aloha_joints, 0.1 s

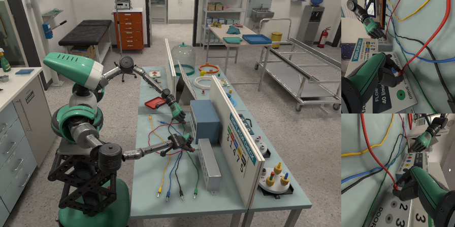R joints 103 64 -104 92 125 -32 -98, 631 -243 57, 67 1 -74, 0 100 1, 3, tips 16 34 124, 16 58 126, 6 45 63, -10 43 56, -22 42 51. L joints 127 23 -142 84 13 16 46, 652 40 54, 65 -10 -75, 15 99 0, 2, tips 16 -35 124, 16 -59 126, 6 -45 62, -11 -43 56, -22 -42 51. Torso joints 210. Base. Camera 317 -1242 953, 16 83 -53, 98 -19 1
[2.219, 0.407, -2.472, 1.467, 0.219, 0.286, 0.805, 0.02, 0.016, -0.035, 0.124, 0.016, -0.059, 0.126, 0.006, -0.045, 0.062, -0.011, -0.043, 0.056, -0.022, -0.042, 0.051, 1.803, 1.121, -1.808, 1.606, 2.175, -0.554, -1.707, 0.03, 0.016, 0.034, 0.124, 0.016, 0.058, 0.126, 0.006, 0.045, 0.063, -0.010, 0.043, 0.056, -0.022, 0.042, 0.051, 0.210, 0.000, 0.000, 0.000]

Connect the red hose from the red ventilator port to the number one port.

[2.223, 0.370, -2.491, 1.430, 0.239, 0.284, 0.849, 0.00, 0.017, -0.046, 0.121, 0.017, -0.047, 0.122, 0.006, -0.045, 0.063, -0.010, -0.043, 0.056, -0.022, -0.041, 0.051, 1.803, 1.120, -1.808, 1.607, 2.175, -0.554, -1.706, 0.00, 0.016, 0.045, 0.121, 0.017, 0.047, 0.122, 0.006, 0.045, 0.063, -0.011, 0.042, 0.056, -0.022, 0.042, 0.051, 0.210, 0.000, 0.000, 0.000]
